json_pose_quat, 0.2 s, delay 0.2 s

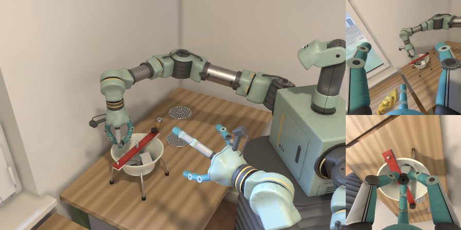R 603 -286 219, -1 4 -100, -10 -99 -4, 21, tips 0 -19 145, 16 9 146, -16 9 146. L 430 101 477, 43 -90 -7, -88 -44 17, 142, tips 0 82 147, 71 -41 147, -71 -41 147. Base. Camera 627 788 1050, -16 -81 -56, -98 21 -1
{"right": {"position": [0.603, -0.286, 0.219], "rotation": [0.018, -0.999, 0.050, 0.007], "gripper": 0.021, "thumb": [0.000, -0.019, 0.145], "index": [0.016, 0.009, 0.146], "middle": [-0.016, 0.009, 0.146]}, "left": {"position": [0.430, 0.101, 0.477], "rotation": [0.411, 0.651, -0.335, 0.544], "gripper": 0.142, "thumb": [0.000, 0.082, 0.147], "index": [0.071, -0.041, 0.147], "middle": [-0.071, -0.041, 0.147]}, "base": [0.000, 0.000, 0.000]}

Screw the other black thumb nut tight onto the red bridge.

{"right": {"position": [0.618, -0.239, 0.218], "rotation": [0.029, -0.984, -0.178, 0.005], "gripper": 0.006, "thumb": [0.000, -0.007, 0.140], "index": [0.001, -0.001, 0.138], "middle": [0.001, 0.000, 0.136]}, "left": {"position": [0.431, 0.101, 0.477], "rotation": [0.411, 0.651, -0.335, 0.543]}}
